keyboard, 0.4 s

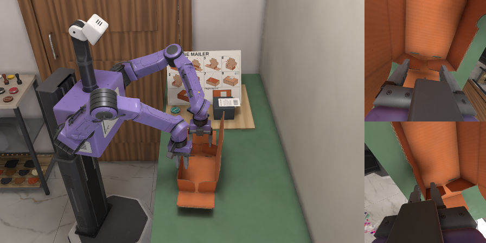R -34 1093 1141, 6 100 1, 97 -6 -24, 28. L 51 1113 1304, 0 100 0, -99 0 12, 80. Base. Camera 2000, -2 60 80, 100 3 0

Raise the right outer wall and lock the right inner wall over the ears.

R> d8 s45 i5 e14 j4 x7
